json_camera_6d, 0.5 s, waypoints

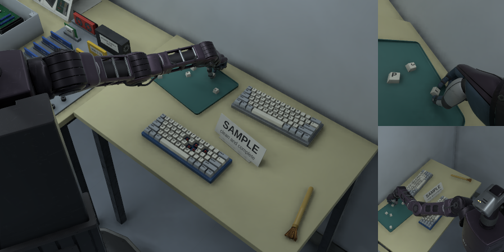R 88 -193 1781, 2 65 76, 41 -70 59, 11, tips 12 22 104, 13 56 105, 5 36 62, -8 33 55, -18 33 50. Base. Camera 1260, -2 -64 -76
{"arm": {"position": [0.088, -0.193, 1.781], "rotation": [-0.912, -0.301, 0.280, 0.411, -0.697, 0.588], "gripper": 0.011, "thumb": [0.012, 0.022, 0.104], "index": [0.013, 0.056, 0.105], "middle": [0.005, 0.036, 0.062], "ring": [-0.008, 0.033, 0.055], "little": [-0.018, 0.033, 0.050]}, "base": [0.000, 0.000, 0.000]}

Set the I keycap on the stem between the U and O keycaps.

{"arm": {"position": [0.087, -0.190, 1.785], "rotation": [-0.911, -0.301, 0.280, 0.411, -0.698, 0.586], "gripper": 0.006, "thumb": [0.013, 0.026, 0.104], "index": [0.013, 0.052, 0.105], "middle": [0.005, 0.037, 0.062], "ring": [-0.008, 0.033, 0.055], "little": [-0.018, 0.033, 0.050]}, "base": [0.000, 0.000, 0.000]}
